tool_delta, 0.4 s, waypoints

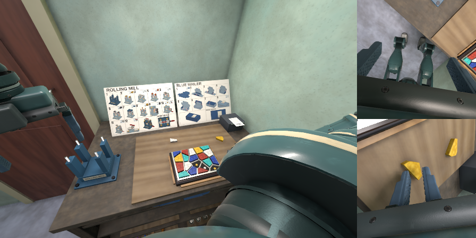R 266 478 374, -10 77 64, -11 -64 76, 21. L -286 198 174, 0 100 0, 75 0 66, 110. Base. Head -41 35. Camera 534, 0 57 82, 100 0 0

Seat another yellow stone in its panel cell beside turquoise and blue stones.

R500504489501500500500 L500500500 B500500500 E501500
